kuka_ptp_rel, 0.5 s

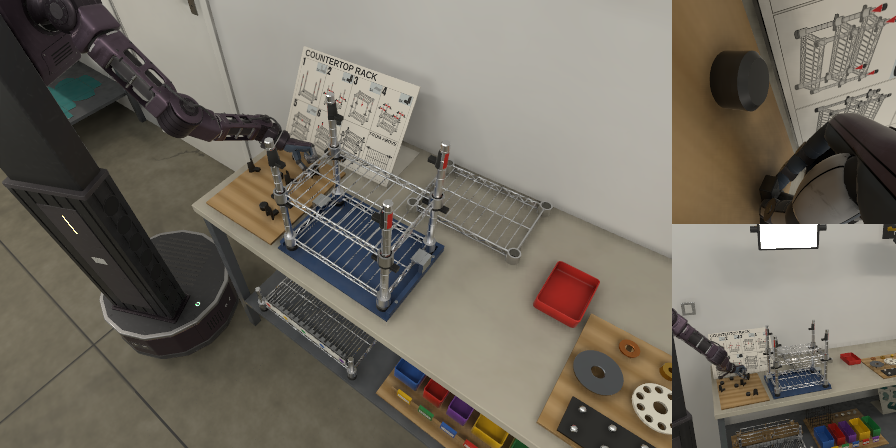R joints -18 40 6 63 -20 -51 48, 192 -629 21, -50 -51 -70, 71 -70 0, 3, tips 13 28 104, 13 50 105, 6 37 58, -8 33 53, -18 33 47. Torso joints 793. Base. Camera -734 -1003 934, 61 21 -76, 25 -97 -6

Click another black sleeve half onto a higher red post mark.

PTP_REL {A1 -8.87, A2 4.20, A3 5.60, A4 14.70, A5 8.07, A6 -8.34, A7 -5.19}
GRIP(0.0)
SET_middle({middle_x 0.1, middle_y 0.1, middle_z -2.9})
SET_ring({ring_x 0.2, ring_y -0.3, ring_z -3.1})
SET_little({little_x -0.3, little_y 1.1, little_z -2.1})
